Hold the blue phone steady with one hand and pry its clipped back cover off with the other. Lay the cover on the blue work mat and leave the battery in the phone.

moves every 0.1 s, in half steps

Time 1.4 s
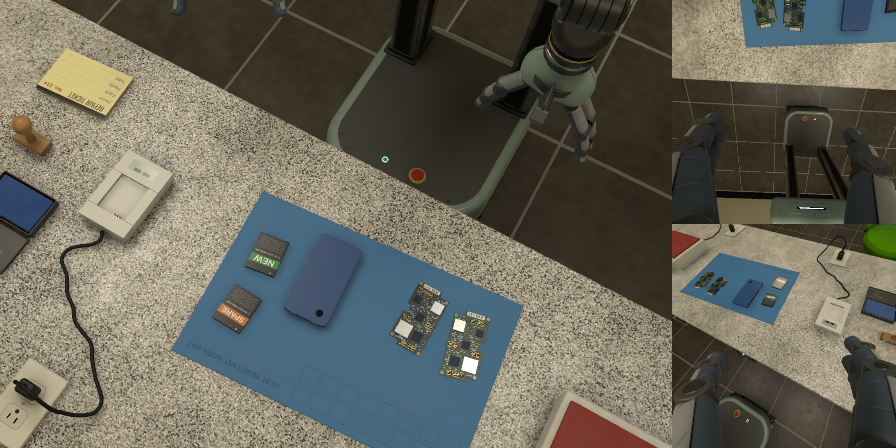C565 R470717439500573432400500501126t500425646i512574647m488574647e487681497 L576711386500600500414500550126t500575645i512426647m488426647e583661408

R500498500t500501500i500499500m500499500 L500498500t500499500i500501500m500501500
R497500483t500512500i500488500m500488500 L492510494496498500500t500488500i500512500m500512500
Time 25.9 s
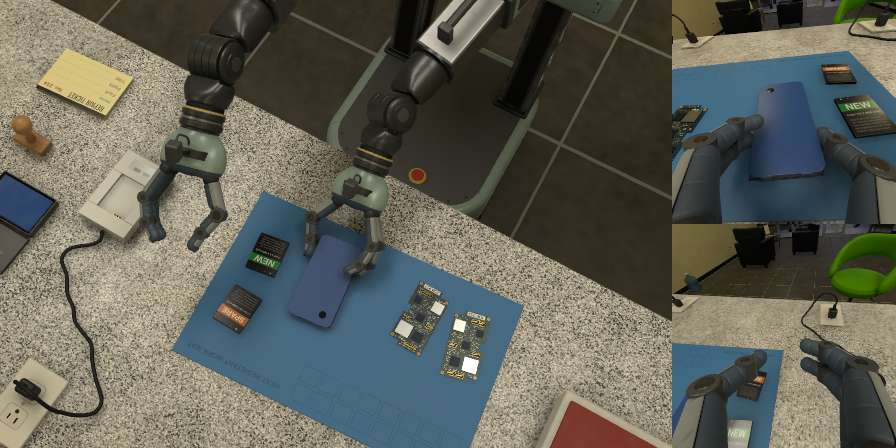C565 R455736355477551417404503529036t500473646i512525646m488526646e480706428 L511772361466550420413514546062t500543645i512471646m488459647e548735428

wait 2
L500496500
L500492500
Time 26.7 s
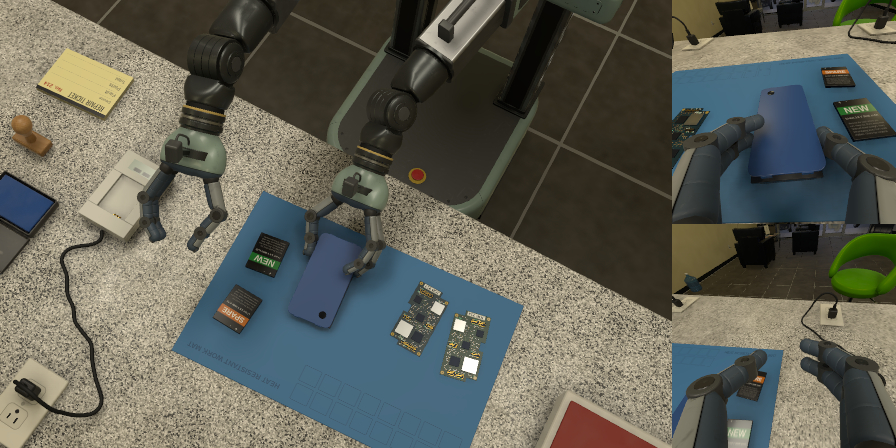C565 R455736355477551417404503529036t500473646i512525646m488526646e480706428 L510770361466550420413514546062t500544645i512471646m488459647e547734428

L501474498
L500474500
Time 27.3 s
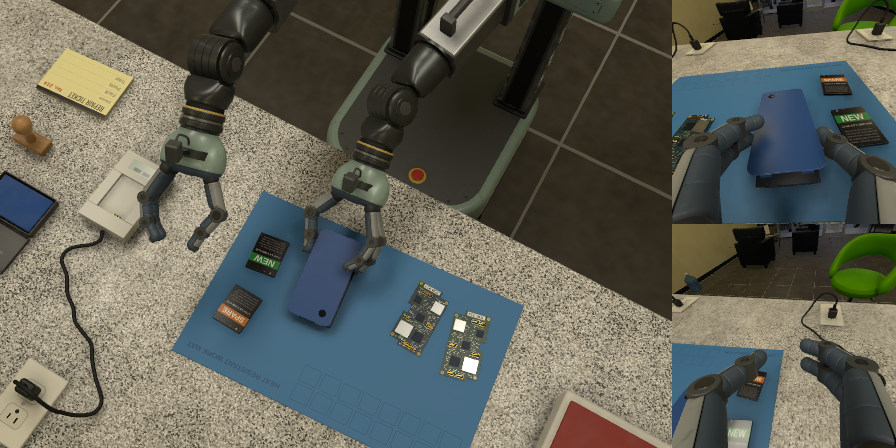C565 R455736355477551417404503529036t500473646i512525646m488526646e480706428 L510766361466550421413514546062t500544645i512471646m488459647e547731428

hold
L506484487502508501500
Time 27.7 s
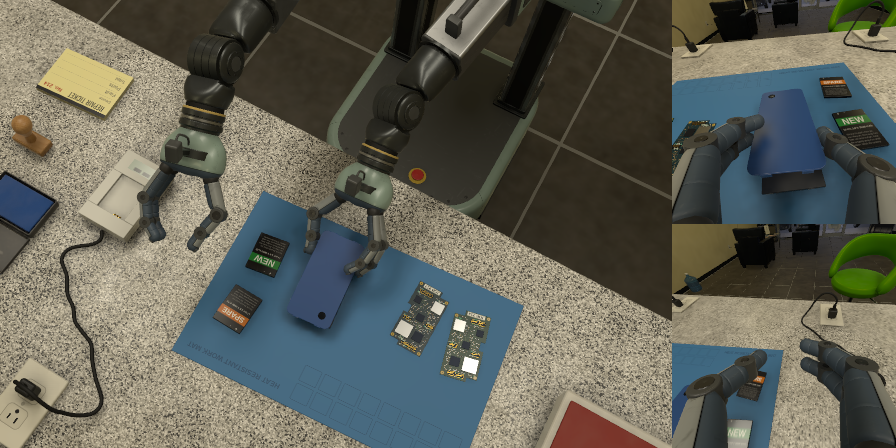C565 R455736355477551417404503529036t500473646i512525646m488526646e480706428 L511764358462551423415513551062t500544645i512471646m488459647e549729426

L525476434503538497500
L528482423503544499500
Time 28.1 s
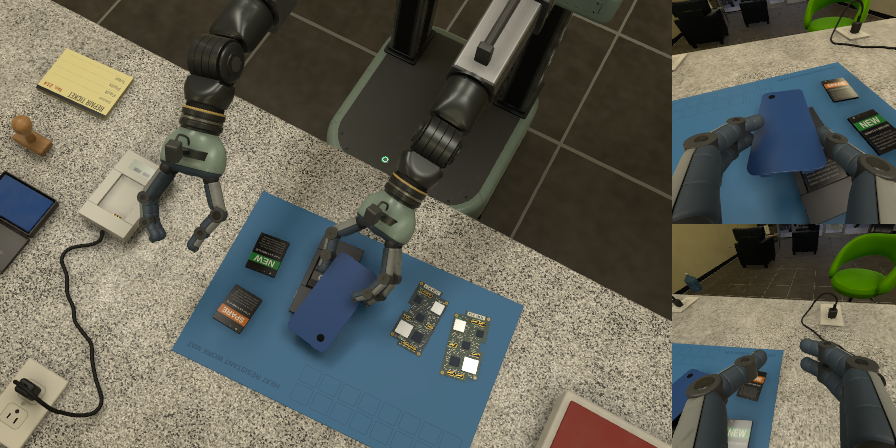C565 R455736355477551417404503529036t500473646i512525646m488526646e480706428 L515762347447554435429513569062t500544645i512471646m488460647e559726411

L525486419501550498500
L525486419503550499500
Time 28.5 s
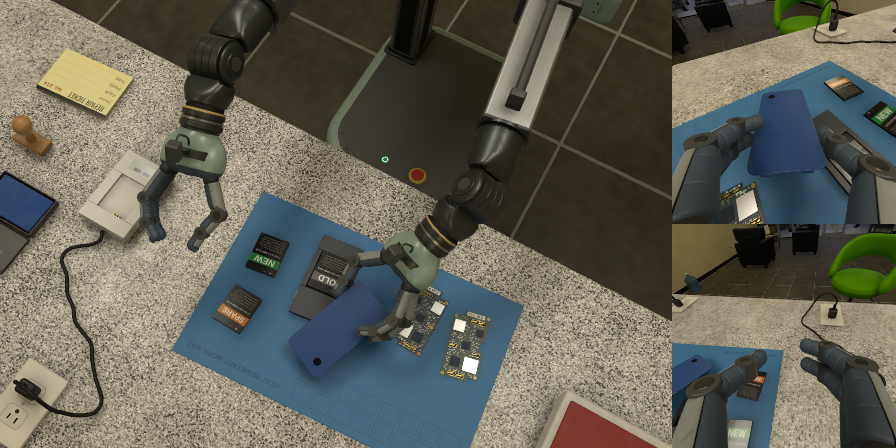C565 R455736355477551417404503529036t500473646i512525646m488526646e480706428 L519761334432555452449512585062t500544645i512471646m488460647e568724390

L528502423501546498500
L522524442501536498500
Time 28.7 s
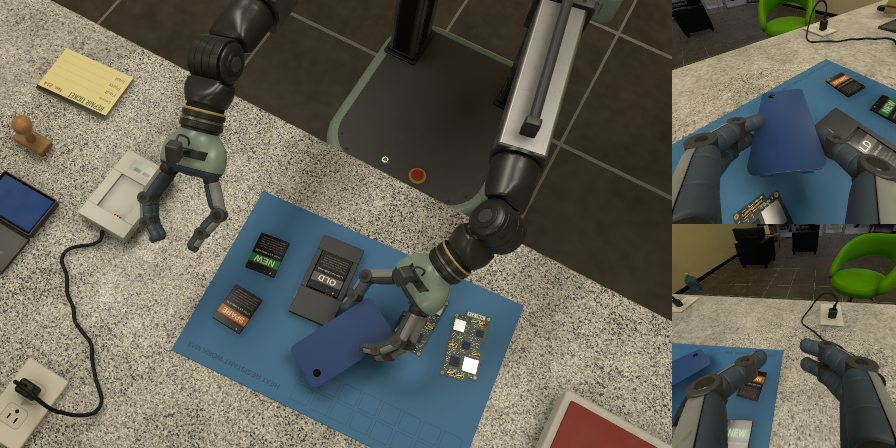C565 R455736355477551417404503529036t500473646i512525646m488526646e480706428 L521761328427556460460512591062t500544645i512471646m488460647e572724379

L514546463
L506554483500512500500
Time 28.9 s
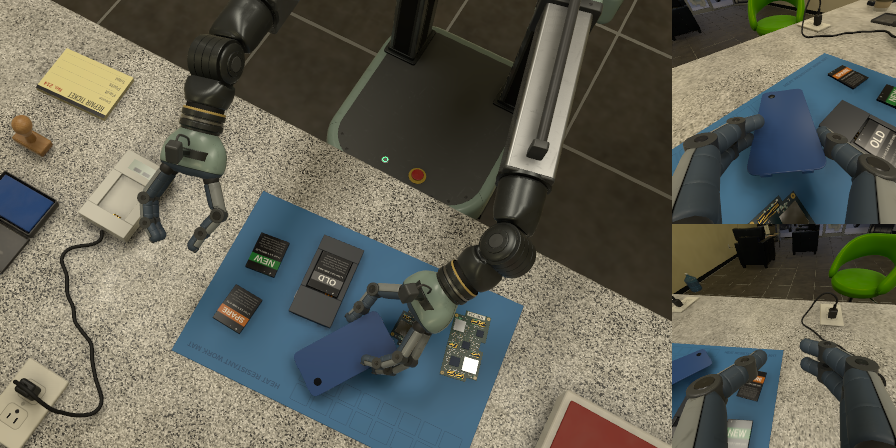C565 R455736355477551417404503529036t500473646i512525646m488526646e480706428 L522765326425556465466512593062t500544645i512471646m488460647e575727372

L502550495
L501538498
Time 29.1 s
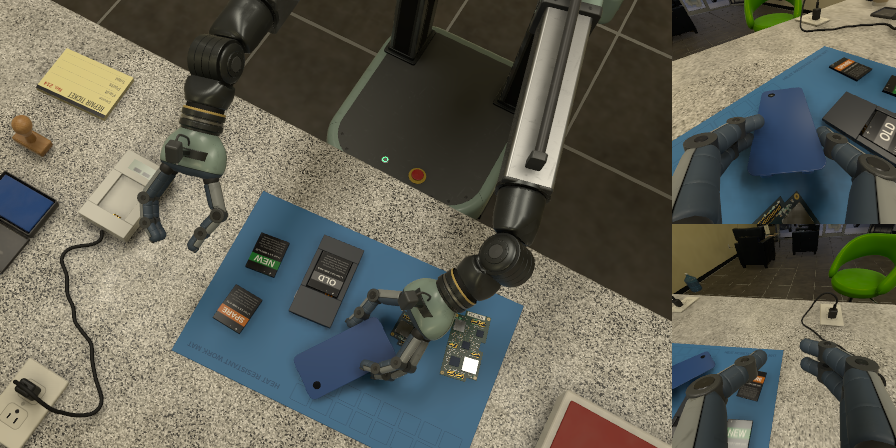C565 R455736355477551417404503529036t500473646i512525646m488526646e480706428 L522769325424556466467512594062t500544645i512471646m488460647e575731370

L500526500
hold
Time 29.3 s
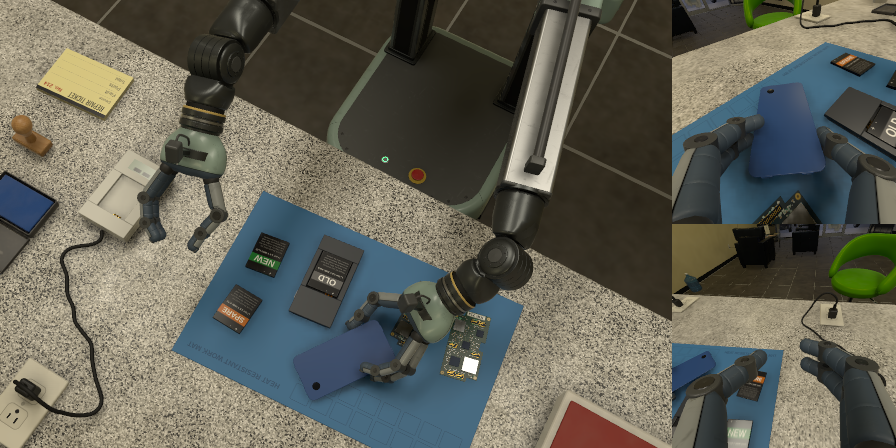C565 R455736355477551417404503529036t500473646i512525646m488526646e480706428 L522771325424556466467512594062t500544645i512471646m488460647e575733370

hold
hold
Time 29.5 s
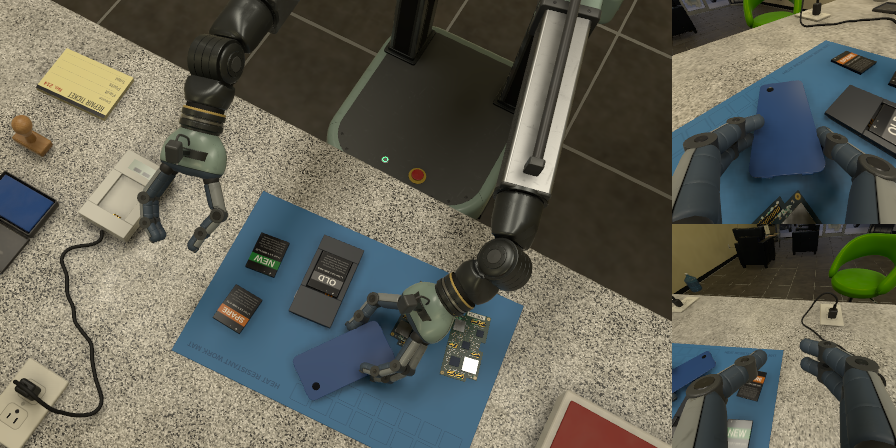C565 R455736355477551417404503529036t500473646i512525646m488526646e480706428 L522772325424556466467512594062t500544645i512471646m488459647e575734370

hold
Lt500496500m500506500
Lt500499500m500502500
Lt500501500i500499500m500499500
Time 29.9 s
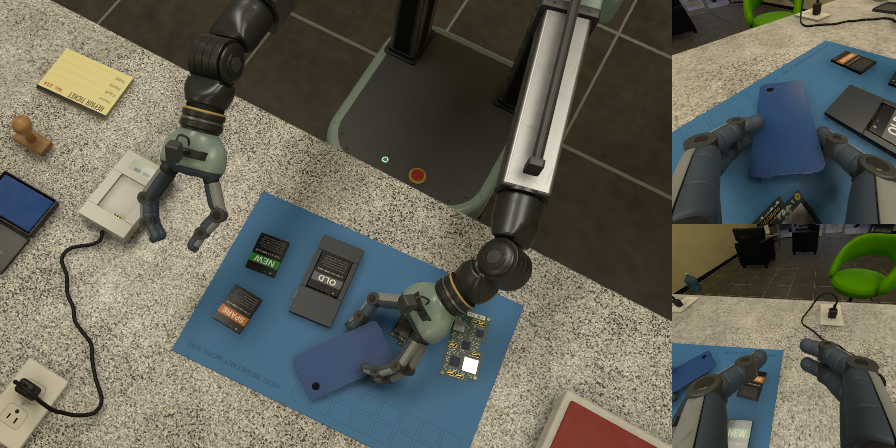C565 R455736355477551417404503529036t500473646i512525646m488526646e480706428 L522772325424556466467512594062t500544645i512471646m488459647e575734370

Lt500504500i500496500m500497500
Lt500506500i500494500m500495500
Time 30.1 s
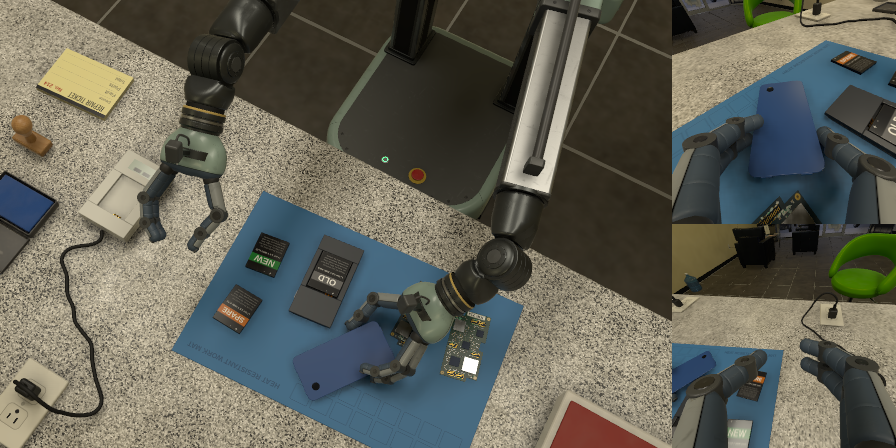C565 R455736355477551417404503529036t500473646i512525646m488526646e480706428 L522772325424556466467512594065t500545645i512469646m488457647e575734370

Lt500519500i500475501m500483500
Lt500522499i500474501
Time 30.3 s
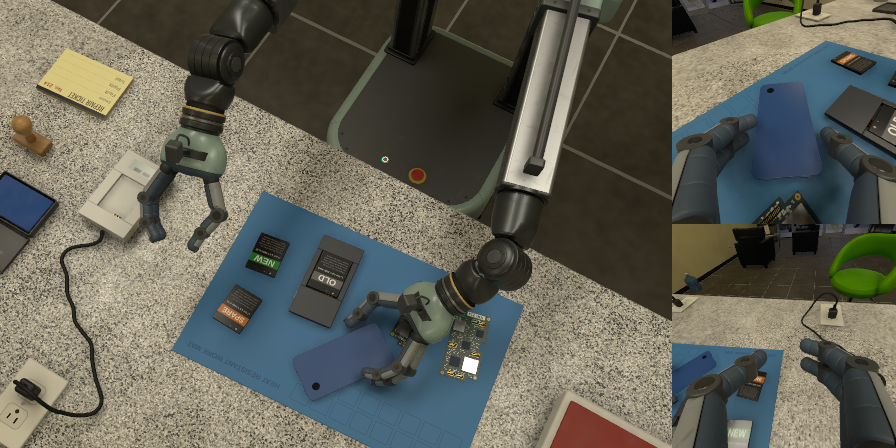C565 R455736355477551417404503529036t500473646i512525646m488526646e480706428 L522772325424556466467512594083t500553646i512458647m488449647e575734370

Lt500519498m500489499
L499502502t500516497m500496499
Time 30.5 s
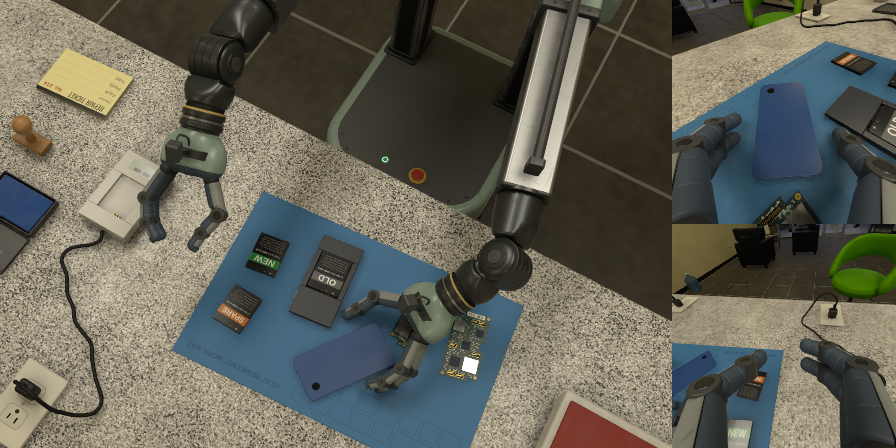C565 R455736355477551417404503529036t500473646i512525646m488526646e480706428 L522772325424556466467512594104t500564645i512444647m488442647e575733370

Lt500510497
Lt500508498
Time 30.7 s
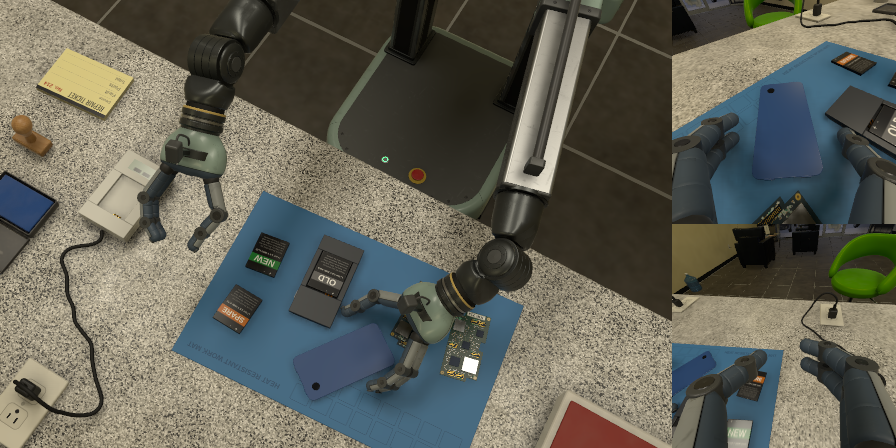C565 R455736355477551417404503529036t500473646i512525646m488526646e480706428 L522772325424556466467512594109t500569644i512443647m488442646e575734369

hold
Lt500504499
Lt500502500
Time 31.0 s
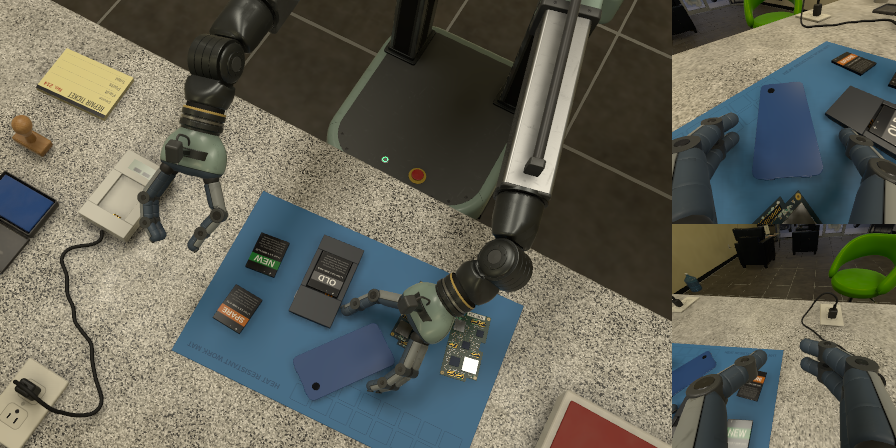C565 R455736355477551417404503529036t500473646i512525646m488526646e480706428 L522772325424556466467512594111t500570644i512443647m488442646e575734369

Lt500501500
Lt500499500
Lt500498501
Lt500497501
Lt500496501
Lt500495501
L500498500t500495501
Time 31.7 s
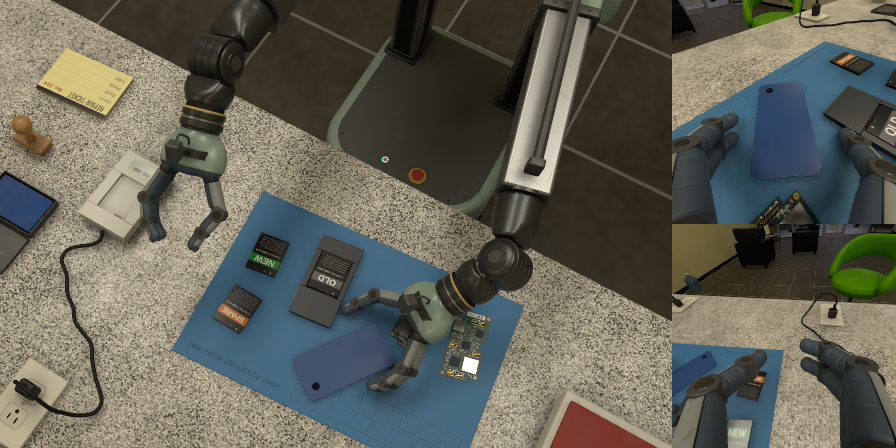C565 R455736355477551417404503529036t500473646i512525646m488526646e480706428 L522772325424556467467511594109t500568644i512442647m488442646e575734369

L502486501t500494501
L505470502t500493502
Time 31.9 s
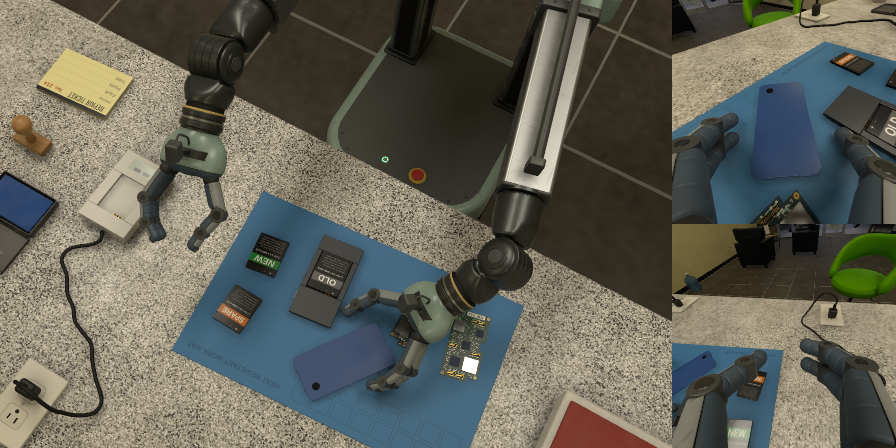C565 R455736355477551417404503529036t500473646i512525646m488526646e480706428 L522771325424556466467512594105t500564645i512442647m488442646e575733370

L514442513t500495501
L524422526t500496500
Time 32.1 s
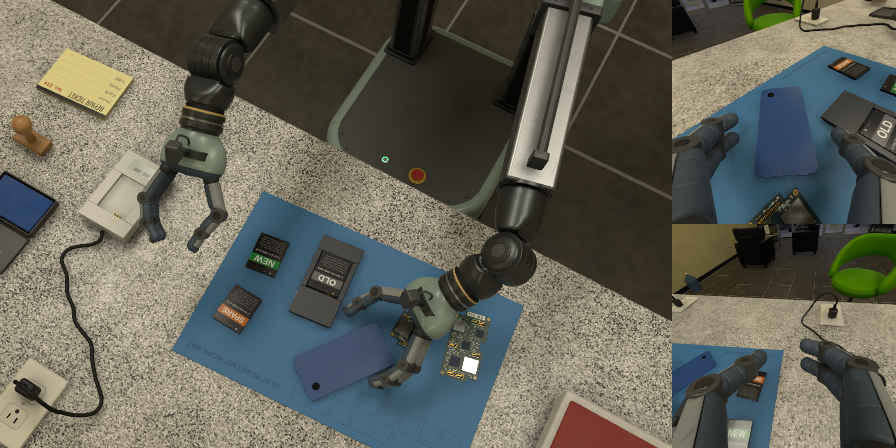C565 R455736355477551417404503529036t500473646i512525646m488526646e480706428 L523767326424556466467512594102t500561646i512442647m488442646e576731370

L534410541
L541412551
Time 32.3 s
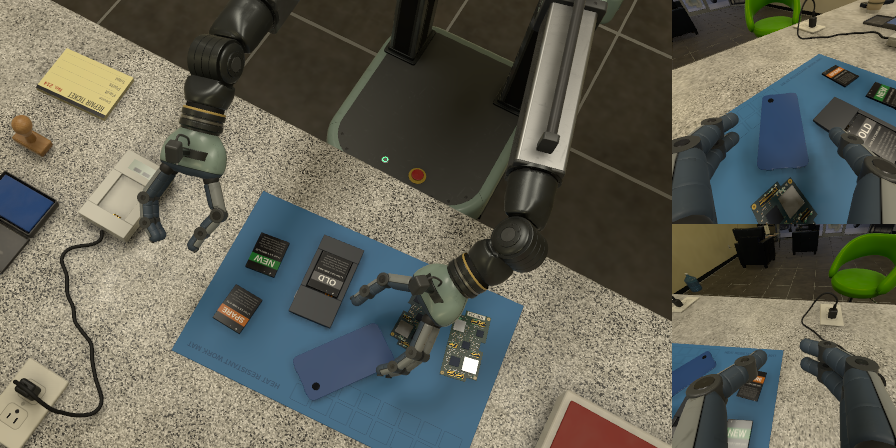C565 R455736355477551417404503529036t500473646i512525646m488526646e480706428 L525760329424556466467512594100t500559646i512442647m488442646e578725373

L543424552
L538442548
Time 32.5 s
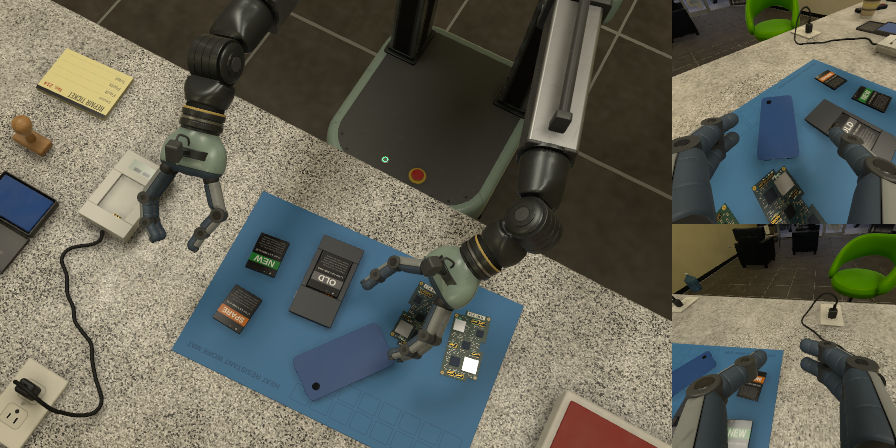C565 R455736355477551417404503529036t500473646i512525646m488526646e480706428 L529754333424556466467512594100t500559645i512442647m488442646e581719377

L527462534
hold
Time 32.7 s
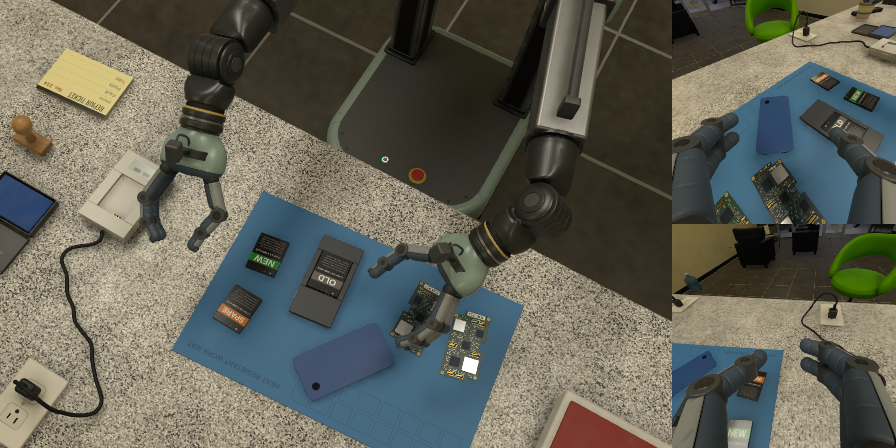C565 R455736355477551417404503529036t500473646i512525646m488526646e480706428 L531751336424556466467512594100t500559645i512442647m488442646e583716381

hold
hold
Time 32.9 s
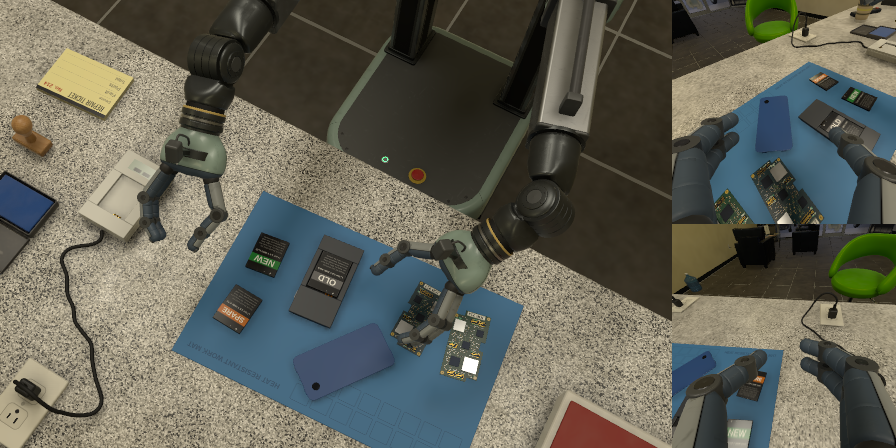C565 R455736355477551417404503529036t500473646i512525646m488526646e480706428 L531751337424556466467512594100t500559645i512442647m488442646e584716382

hold
hold
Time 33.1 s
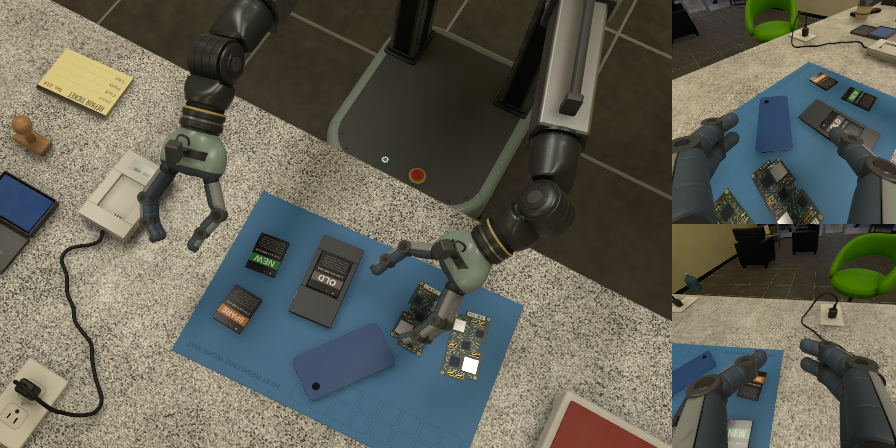C565 R455736355477551417404503529036t500473646i512525646m488526646e480706428 L531751337424556466467512594100t500559645i512442647m488442646e584716382

hold
hold
